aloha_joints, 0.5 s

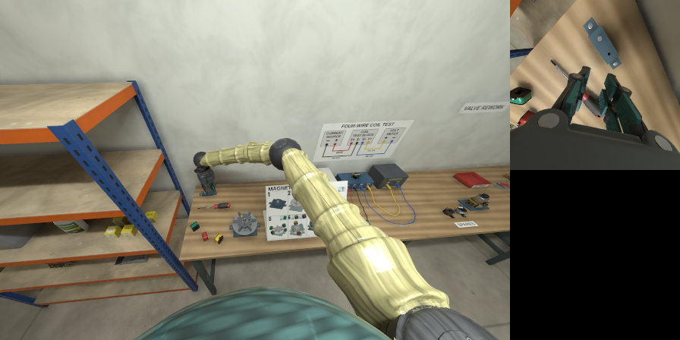R joints 86 4 64 59 101 66 25, 875 110 96, -1 0 -100, 48 -88 -1, 28. Torso joints 842. Base. Camera 133 -18 878, 73 -15 -66, -21 -98 0
[1.503, 0.068, 1.121, 1.033, 1.765, 1.155, 0.434, 0.25, 0.842, 0.000, 0.000, 0.000]

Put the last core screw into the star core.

[1.408, -0.086, 1.162, 0.700, 1.770, 1.195, -0.162, 0.28, 0.842, 0.000, 0.000, 0.000]
